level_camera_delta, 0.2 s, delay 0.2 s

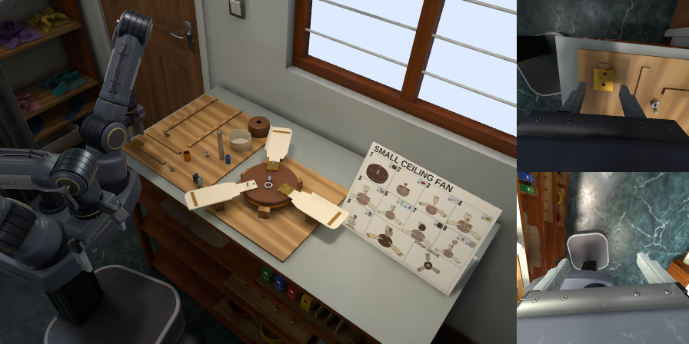R -346 801 603, 0 100 0, -39 0 -92, 110. L -500 1137 1392, 0 100 0, 64 1 77, 54. Base. Camera 1201, -1 69 72, 100 1 0

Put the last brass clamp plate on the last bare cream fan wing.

R500500501 L500531504500501499500 B500500500
